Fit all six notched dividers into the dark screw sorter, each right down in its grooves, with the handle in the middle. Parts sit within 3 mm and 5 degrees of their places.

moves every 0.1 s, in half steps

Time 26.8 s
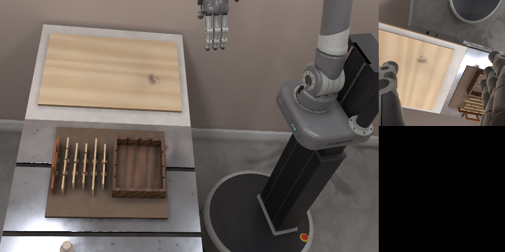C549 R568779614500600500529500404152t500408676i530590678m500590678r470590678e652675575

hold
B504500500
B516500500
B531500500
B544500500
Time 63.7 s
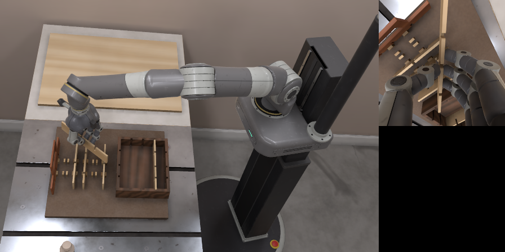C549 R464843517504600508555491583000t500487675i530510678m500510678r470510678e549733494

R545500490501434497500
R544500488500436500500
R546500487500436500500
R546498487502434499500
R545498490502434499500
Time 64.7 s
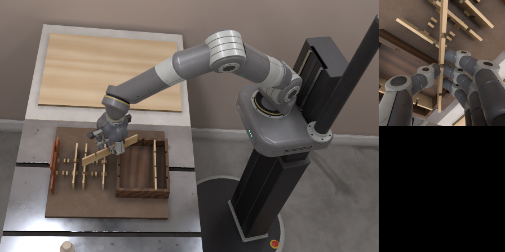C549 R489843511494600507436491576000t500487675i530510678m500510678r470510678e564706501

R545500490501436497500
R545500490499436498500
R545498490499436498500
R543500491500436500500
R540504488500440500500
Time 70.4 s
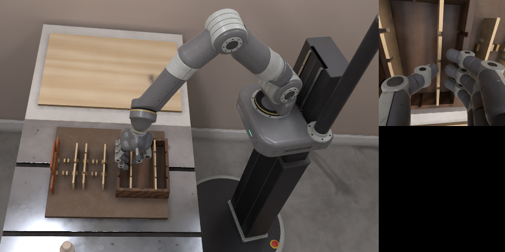C549 R507854506491600500401491494011t500481676i530516678m500516679r470516678e563700513

R450476497500498500500
R431482497
R421494496
R423504495
R439512494
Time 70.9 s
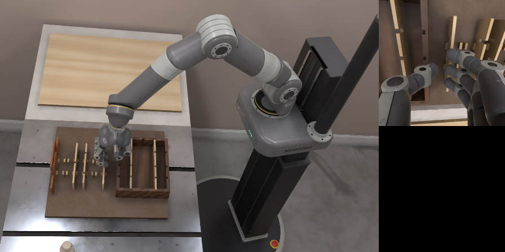C549 R487851505491600500401491493011t500481676i530516678m500516679r470516678e558706513

R459514497498500501500
R479514501
R494512501
hold
hold
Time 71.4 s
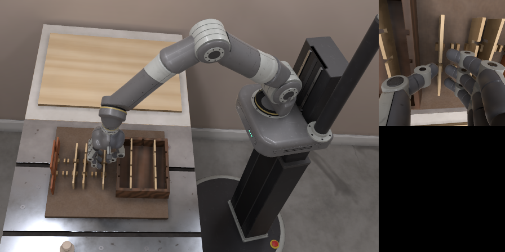C549 R483854504491600499401491493011t500481676i530516678m500516679r470516678e554711513

hold
R500504500
R500510500
R500516500
R500520500
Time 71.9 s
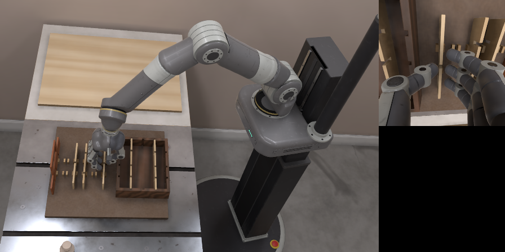C549 R483856504491600499401491493011t500481676i530516678m500516679r470516678e553712513

R500520500
R500520500t500504500i500495500m500495500r500496500
R500514500t500505500m500494500r500495500
R500508500t500505500i500495500m500494500r500495500
Rt500505500i500494500m500494500r500495500
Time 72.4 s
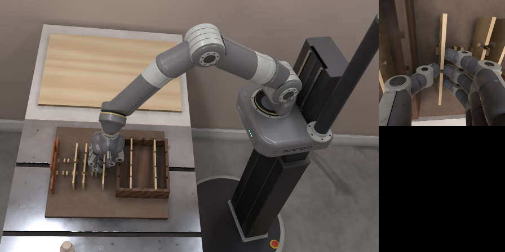C549 R483860504491600499401491493003t500485676i530512678m500511679r470512678e551715513

Rt500500499m500498499r500494500
Rt500509496i500495498m500494497r500495498
Rt500519491i500492496m500490495r500492496
Rt500527486i500488494m500487494r500489494
hold
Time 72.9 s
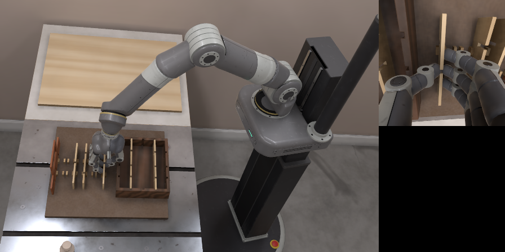C549 R483860504491600499401491493000t500487675i530510678m500509678r470510678e551715513

Ri500487494m500486494r500488494
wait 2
R500496500
R500488500
R500474500
R500462500
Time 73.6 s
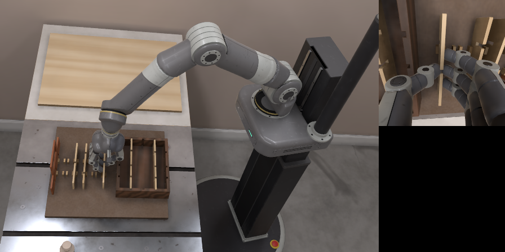C549 R483858504491600499401490493000t500487675i530509678m500509678r470510678e552713513

R504450500500496500500
R510444501502488499500
R519450500502478499500
R528462500499466498500
R538478501499452498500
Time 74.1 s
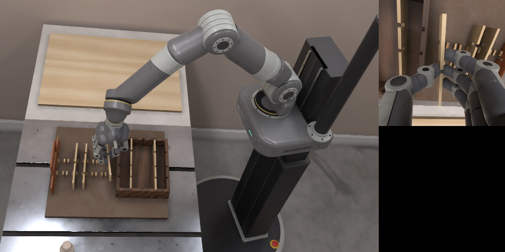C549 R487845504491600498403491477000t500487675i530509678m500509678r470510678e559703517

R548490502500440500500
R551498500500436500500
R551500500499436498500
R551500500499436498500
R551500500500436500500
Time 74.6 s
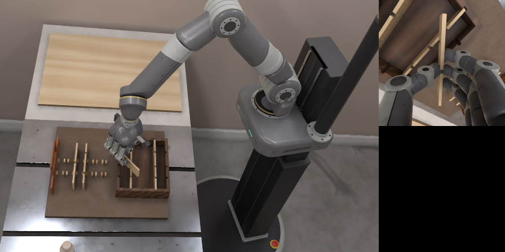C549 R499843504493600493429490430000t500487675i530509678m500509678r470510678e563696528

R553500499500436500500
R550500498499436498500
R549502501499438498500
R547504500499442498500
R538506498499452498500
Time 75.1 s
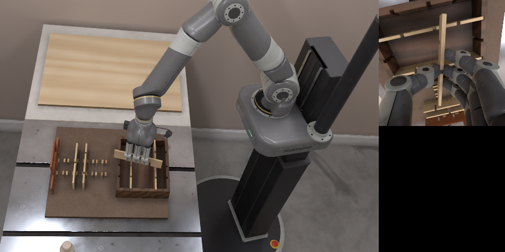C549 R514844504499600490488490401000t500487675i530509678m500509678r470510678e565694537

R530508499500464500500e500498504
R518508499500480500500
R507506500502492499500
R503504501
R500502500499498498500
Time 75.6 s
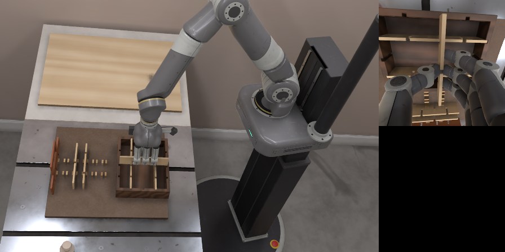C549 R519846504501600491506491401000t500487675i530509678m500509678r470510678e565694537

hold
hold
hold
R500504500500502500500
R499508498497502499500
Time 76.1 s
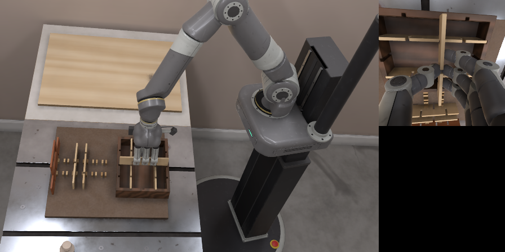C549 R519846504501599490506490401000t500487675i530509678m500509678r470510678e564694538

R499510498
R498512501
R500510500
R500510500
R501510502
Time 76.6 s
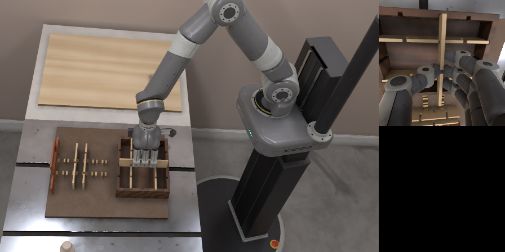C549 R519849504502599489506489401000t500487675i530509678m500509678r470510678e562696538

R500510500
R500510500
R500510500t500524488i500486493m500487495
R500510500
R500510500
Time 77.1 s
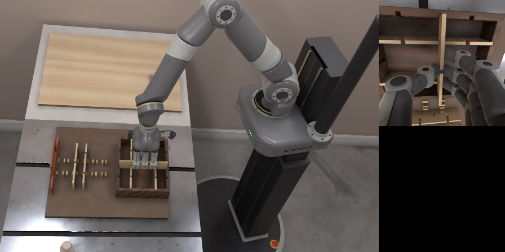C549 R519852504502599489506489401000t500487675i530509678m500509678r470510678e560698538

R500510500
R500510500
R500510500
R500512500
R500512500
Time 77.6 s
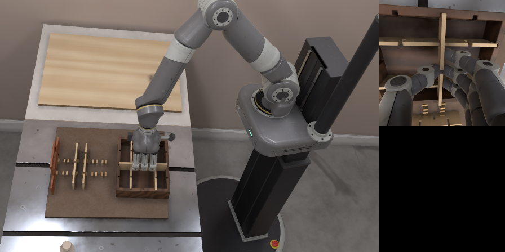C549 R519855504502599489506489401000t500487675i530509678m500509678r470510678e558700537

R500510500
R500510500
R500510500
R500510500
R500510500
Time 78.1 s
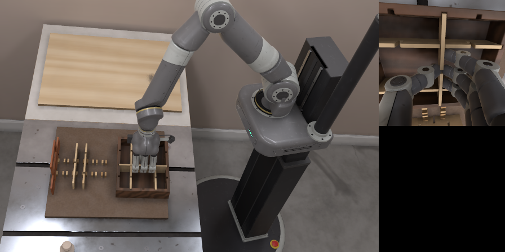C549 R519858504502599489506489401000t500487675i530509678m500509678r470510678e556702536

hold
R500500500
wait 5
Rt500522489i500487494m500488495r500488495
Rt500511496i500494498m500494498r500494498
Rt500499500i500501500m500500501r500501500
Rt500498500i500502500m500502500r500502500
Rt500497500i500503500m500503500r500503500
Rt500497500i500503500m500503499r500503500
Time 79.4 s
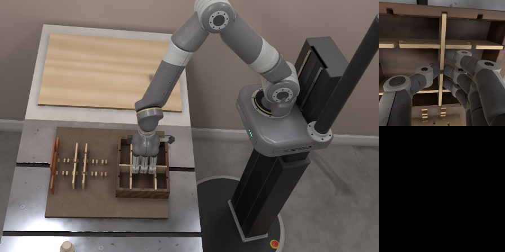C549 R519859504502599489506489401003t500484676i530512678m500511679r470512678e556702536

hold
Ri500503500m500503500r500502500
Rm500503500r500502500
hold
Ri500501500
R500496500m500501500
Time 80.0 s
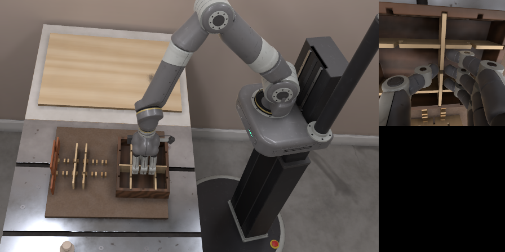C549 R519859504502599489506489401010t500482676i530515678m500516678r470516678e556702536

R500494500
R501488502
R501480502
R494474501500506500500
R483470503500514500500
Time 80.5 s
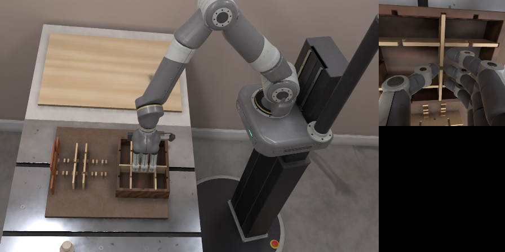C549 R519855504502599489505489401010t500482676i530516678m500516678r470516678e558699537

R467474508502526499500
R452482512502540499500
R436490514502552499500
R427496518500560500500
R422500518500564500500
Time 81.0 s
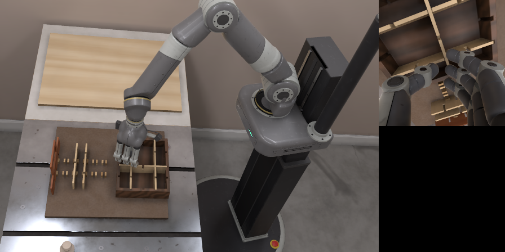C549 R506850507498599490470490405010t500482676i530516678m500516678r470516678e558700535

R422500521503564501500
R422500518503564501500
R422498518501564502500
R423498520501564502500
R422498521501564502500
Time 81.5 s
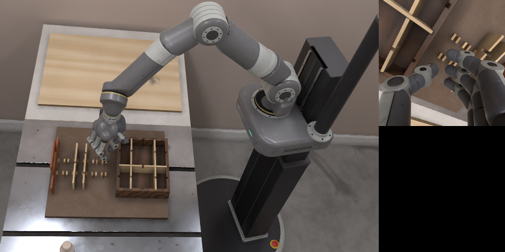C549 R482850513493600494416491446010t500482676i530516678m500516678r470516678e552708527

R426500516501560502500
R432504515501556502500
R447510513501544502500
R464516510501530502500
R480518505501518502500
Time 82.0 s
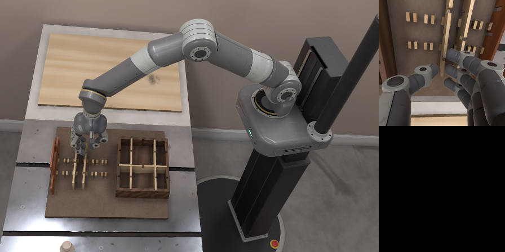C549 R466851517492600499401491488010t500482676i530516678m500516678r470516678e546718520

R492514502
R498508501
hold
hold
hold
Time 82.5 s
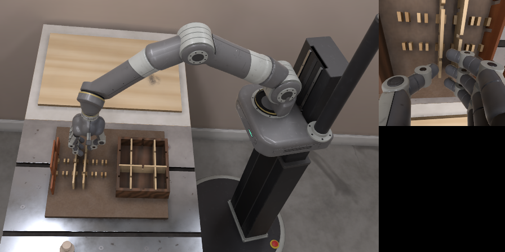C549 R464854517491600499401491493010t500482676i530516678m500516678r470516678e545720520

R500504500
R500510500
R500516500
R500520500
R500520500
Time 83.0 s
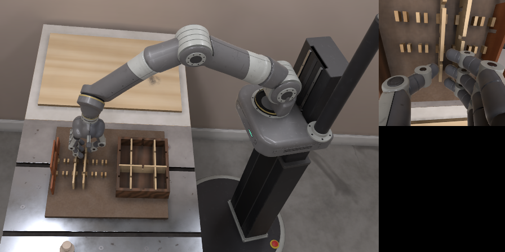C549 R464858517491600500401491493010t500482676i530516678m500516678r470516678e544722520

R500518500t500504500i500495500m500495500r500496500
R502514499t500505500i500494500r500495500
R502510499m500494500r500495500
Rt500505500i500494500m500494500r500495500
Rt500504498i500497499m500497499r500498499
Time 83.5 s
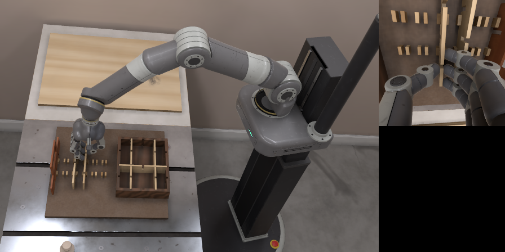C549 R464860517491600499401491493002t500485677i530511679m500511679r470511679e543724520

Rt500513494i500492497m500493497r500494497
Rt500522488i500488494m500489494r500489495
Rt500525486i500486493m500487493r500488494
Rt500525487m500487494r500487494
Rt500524488i500486494r500488495
hold
R498498501
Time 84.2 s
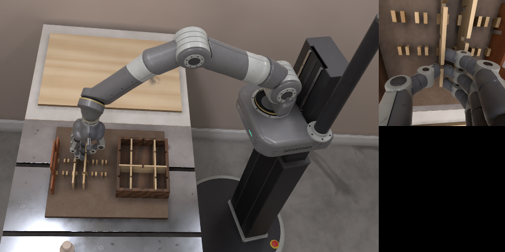C549 R464861517491600499401491493000t500487675i530510678m500510678r470510677e543724520

R500494500
R500488500
R500474500
R502460499
R507444496503498501500
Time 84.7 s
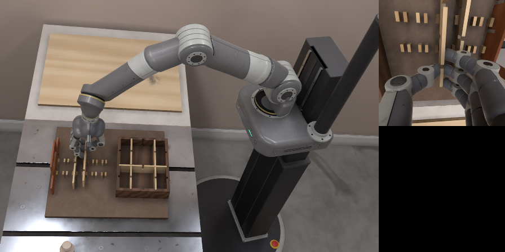C549 R464855517491600499401491493000t500487675i530510678m500510678r470511677e545721520

R514432492508496505500
R528428484518494510500
R543430475528490516500
R552442469533488517500e584448411
R553454468536488518500e583464412
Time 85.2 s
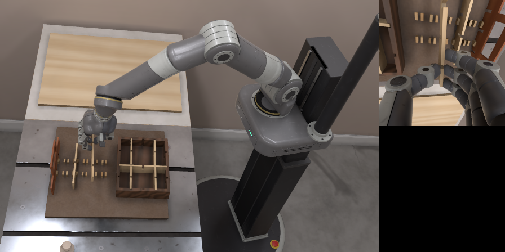C549 R473837512479596516403481483000t500487675i530510678m500510678r470511678e562705506

R553462471538488517500e582476414
R553464471538488517500e581486417
R553468468538490517500e579496418
R555468467540490516500e580504420
R560468467545488517500e583514421
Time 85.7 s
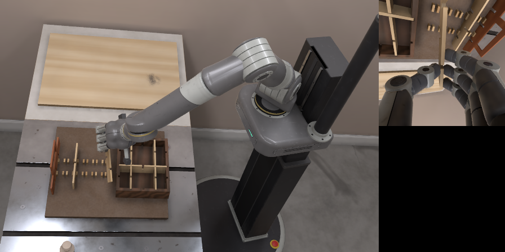C549 R487827505461581543410475465000t500487675i530510678m500510678r470511678e584701485

R566468466548488518500e579522425
R570472461553488520500e579536421
R570476461556490520500
R571484458558492519500
R573490459560492518500
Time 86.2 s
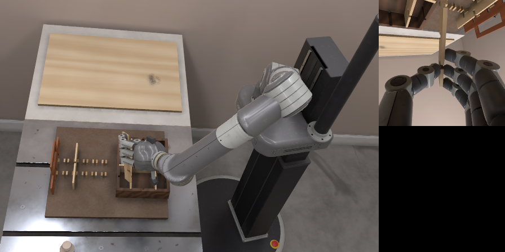C549 R506819495443546568419482445000t500487675i530510678m500510678r470511678e606711464

R573500462560494518500
R567508468554496517500
R554516473545498513500
R540520481537498511500
R523518489523500507500
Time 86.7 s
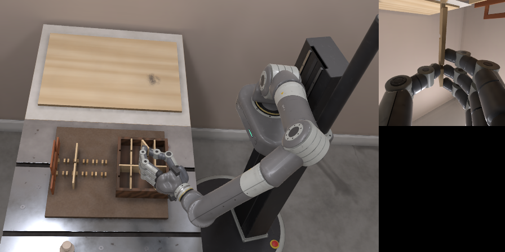C549 R522820487436505577423498436000t500487675i530510678m500510678r470511678e624738448

R511512496511500503500
hold
R501502502
hold
hold
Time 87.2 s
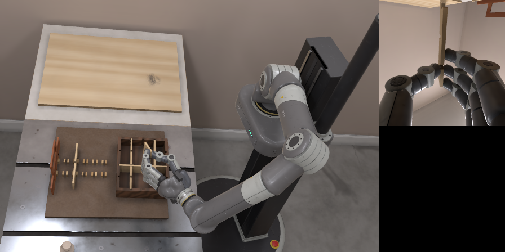C549 R523821487436500577423500436000t500487675i530510678m500510678r470511678e625742446

R498506501
R498514501498498501500
R498524501
R500532500501498502500
R500538500500498500500
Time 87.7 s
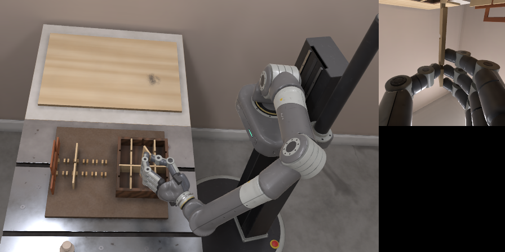C549 R523827487435499576424499435000t500487675i530510678m500510678r470511678e624746445

R500538500
R500532500
R498524501
R499514503
R500506500t500518492i500489495m500490496r500490496
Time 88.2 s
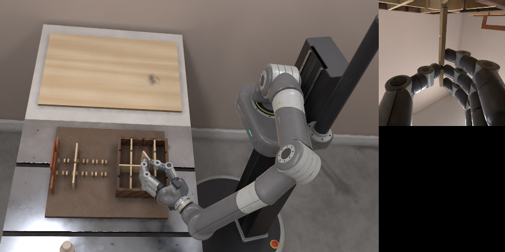C549 R523834487435500576424499435000t500487675i530510678m500510678r470511678e623752444

R500504500t500506498i500496499m500497499r500497499
Rt500499500i500501500m500501500r500501500
Rt500498500i500502500m500502500r500502500
R500502500500500500500t500497500i500503500m500503500r500503500
Rt500496500i500504500m500504500r500504500
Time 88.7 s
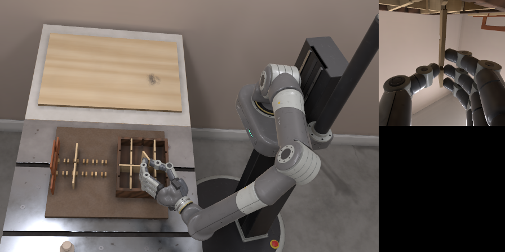C549 R523834487435500576424499435006t500484676i530513679m500513678r470514678e623753444

Rt500493500i500507500m500507500r500506500
Rt500495500
hold
hold
hold
R499500503494500497500
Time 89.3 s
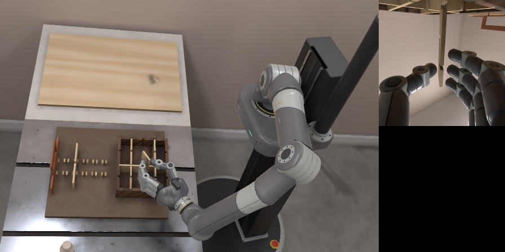C549 R523834487435500576424499435017t500479676i530519679m500520678r470519678e623753444

R499498503485500490500
R498496504474500480500
R496496505463500473500
R495494508453502467500e476372549
R494492510447502462500e487370561
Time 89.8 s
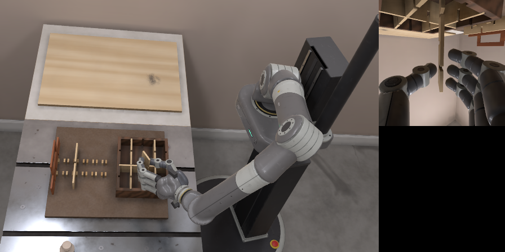C549 R522834488439533572423496436017t500479676i530519679m500520678r470519678e618729452

R494492510443502459500e478374573
R493494511442502460500e460382586
R491496512445502463500e445394595
R491496512449502465500e432406605
R493496509454500469500e432426601
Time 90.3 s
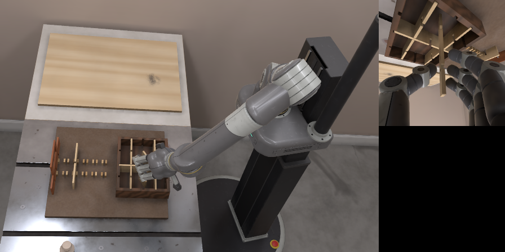C549 R521835490461582542420493440017t500479676i530519679m500520678r470519678e606699474

R494498506462500476500e438444592
R494500506468500477500e440458587
R495500508471500478500e441468586
R495500508469500479500e443474585
R495502508469500479500e446482581
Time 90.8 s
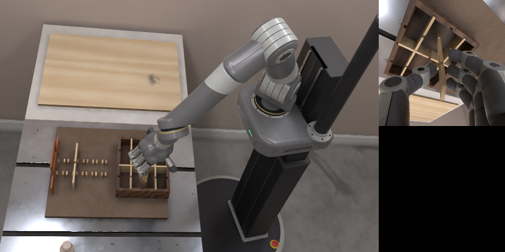C549 R520835491479597514419491442017t500479676i530519679m500520678r470519678e591688497

R497502506472500480500e448490577
R497502506472500480500e450496573
R497502506468500477500e448502570
R496504509464498475500e444510566
R495506508464498475500e442518560
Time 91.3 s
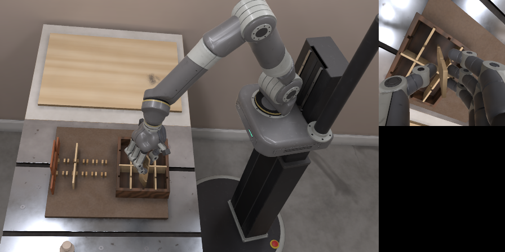C549 R519835492498599487417491445017t500479676i530519679m500520678r470519678e578688515

R495508508459500471500e437530554
R495510508450500467500e421546551
R493512509443500462500e406564565
R492512510440500461500e395584583
R493514511439500459500
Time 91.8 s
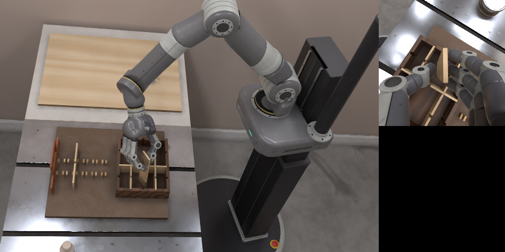C549 R518837494527580446415493448017t500479676i530519679m500520678r470519678e557701531

R494514510442500460500
R493514509442500460500
R495514508443500462500
R496516509446502464500
R497514506452502466500
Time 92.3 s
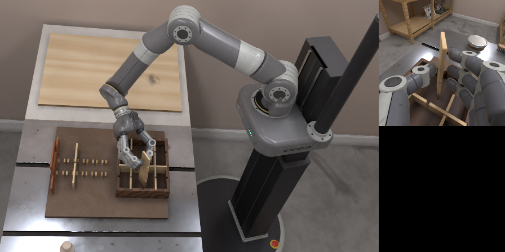C549 R516839496546531417413497450017t500479676i530519679m500520678r470519678e537734556

R498512504457500470500
R499510503466500478500
R501508502477500485500
hold
hold
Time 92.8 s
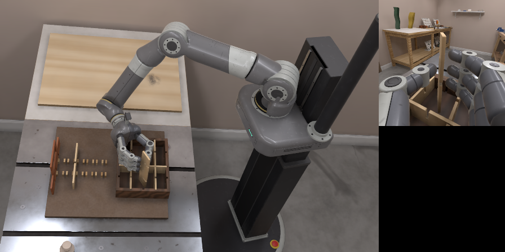C549 R516841497549501413413500451017t500479676i530519679m500520678r470519678e534757565

R501500497499502498500
R500500500
hold
hold
R500500500500498500500t500504500i500495500m500495500r500496500
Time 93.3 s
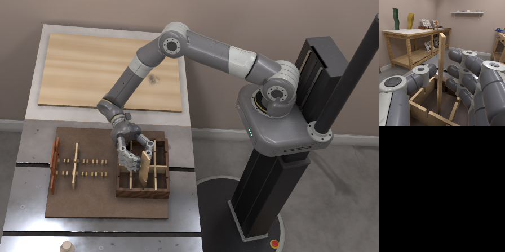C549 R516841497549500413413500451017t500479676i530519679m500520678r470519678e534757566

Rt500505500i500494500r500495500
R499500503i500494500m500495500
Rt500505500i500494499m500494500r500495500
Rt500505500i500494499m500495500r500495500
Ri500494500m500494500r500495500
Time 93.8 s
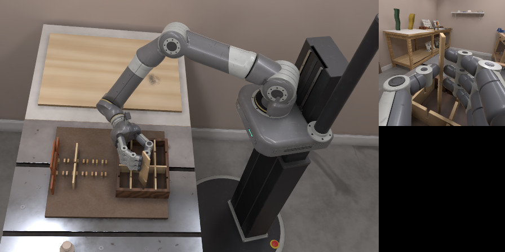C549 R516841497549500413413500451004t500485676i530512678m500512678r470512678e534757566

Rt500499500i500499500m500494500r500495500
Rt500505498i500498499m500497499r500498499
Rt500515493i500493496m500494496r500494497
Rt500525488i500489495m500490495r500490495
Rt500526487i500487494m500488494r500489495
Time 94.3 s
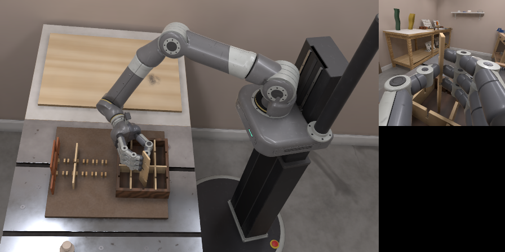C549 R516841497549500413413500451001t500486675i530510678m500510678r470510678e534757566

Rm500487494
Rr500488494
hold
R500494500r500488495
R500486500
R500472500
